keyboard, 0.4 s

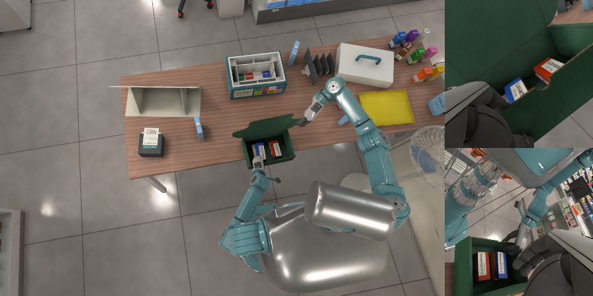R 384 1252 534, -20 97 13, -58 -1 -81, 48, tips 15 15 125, 21 78 126, 4 79 125. L 201 1472 359, 16 98 10, 18 7 -98, 0, tips 15 -38 124, 21 -52 126, 3 -51 125. Base. Camera 2278, 0 96 30, 100 0 0

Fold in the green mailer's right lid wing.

R> x1 B 6 0 0.0
